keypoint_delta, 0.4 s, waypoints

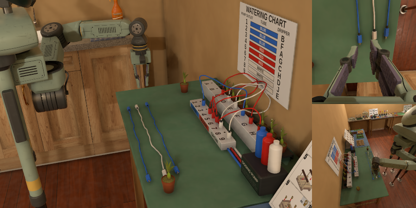R -98 599 1462, -1 100 -2, -99 -1 -15, 24. Base. Camera 720, -3 44 90, 100 6 0

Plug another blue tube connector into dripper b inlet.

R514535499501499528500500530
